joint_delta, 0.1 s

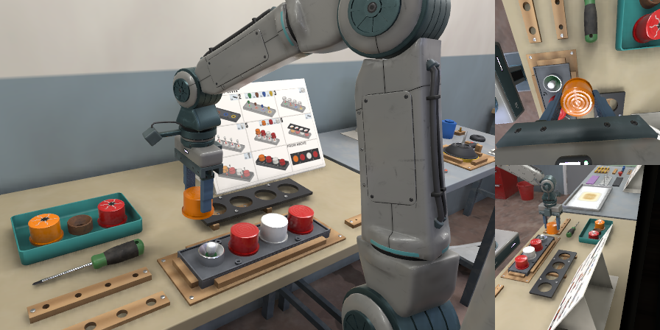R joints 11 10 23 111 -5 60 -75, 477 66 983, 1 -1 -100, 100 -1 1, 57. Torso joints 431. Base. Camera -117 388 1351, 74 -55 -40, -57 -82 6

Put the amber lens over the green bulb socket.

R487502506498499501518490 B500500500
